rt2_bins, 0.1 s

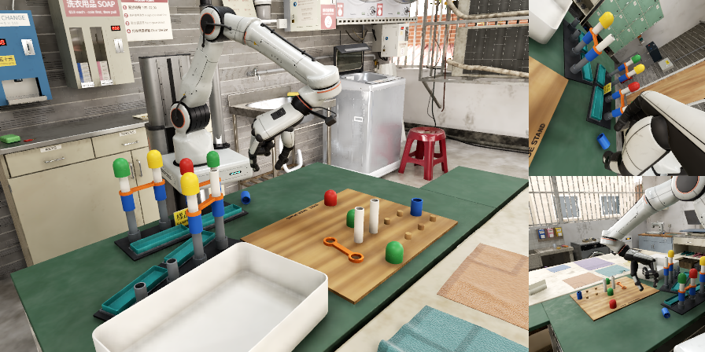R 476 83 958, -35 0 -94, -22 -97 9, 29, tips 21 32 176, 22 101 178, 9 62 105, -14 57 94, -31 56 85. Base. Camera 1417 -451 1317, -82 46 -34, 50 86 -6

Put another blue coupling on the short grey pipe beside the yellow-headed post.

0 119 126 121 132 138 120 201 128 128 128 128 128 128 128 128 128 128 128 128 128 128 128 128 128 128
